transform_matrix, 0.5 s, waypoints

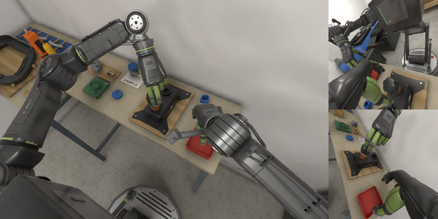R 434 -114 156, 1 0 -100, 82 57 0, 76, tips 15 1 125, 24 93 126, 6 92 125, -10 40 66, -21 39 59. L 479 92 170, 0 0 -100, 66 76 0, 75, tips 15 -2 125, 24 -92 126, 6 -91 125, -10 -40 66, -22 -39 60. Base. Camera 200 -170 664, 41 32 -85, 50 -86 -8
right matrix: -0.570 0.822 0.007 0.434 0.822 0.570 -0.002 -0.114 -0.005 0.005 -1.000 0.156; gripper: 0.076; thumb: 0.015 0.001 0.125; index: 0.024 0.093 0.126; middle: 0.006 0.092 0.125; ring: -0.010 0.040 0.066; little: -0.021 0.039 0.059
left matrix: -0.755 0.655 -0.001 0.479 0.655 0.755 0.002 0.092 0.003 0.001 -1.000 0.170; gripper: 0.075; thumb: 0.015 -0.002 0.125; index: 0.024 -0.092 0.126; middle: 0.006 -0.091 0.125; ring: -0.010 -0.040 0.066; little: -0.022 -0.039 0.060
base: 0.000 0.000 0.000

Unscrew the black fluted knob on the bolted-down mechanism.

right matrix: -0.570 0.822 0.006 0.434 0.822 0.570 -0.002 -0.114 -0.006 0.004 -1.000 0.156
left matrix: -0.755 0.655 -0.001 0.480 0.655 0.755 0.003 0.092 0.003 0.001 -1.000 0.136; gripper: 0.039; thumb: 0.015 -0.020 0.125; index: 0.024 -0.075 0.126; middle: 0.006 -0.074 0.125; little: -0.021 -0.039 0.060
